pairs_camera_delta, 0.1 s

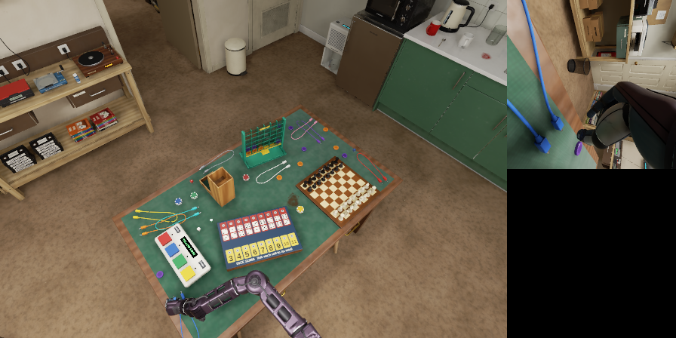R -363 602 1301, -34 -7 94, -87 40 -29, 12, tips 13 22 105, 13 57 106, 5 36 62, -9 34 55, -18 33 50. Base. Camera 1472, 0 -59 -81

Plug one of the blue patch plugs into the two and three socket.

position x=+0 y=+5 z=+16 rotation rx=-0.1 ry=-1.8 rz=-2.5 grip=-1 thumb thumb_x=-1 thumb_y=+0 thumb_z=+0 index index_x=+0 index_y=+0 index_z=+0 middle middle_x=+0 middle_y=+0 middle_z=+0 little little_x=+0 little_y=+0 little_z=+0 | base forward=+0 left=+0 turn_left=+0.0
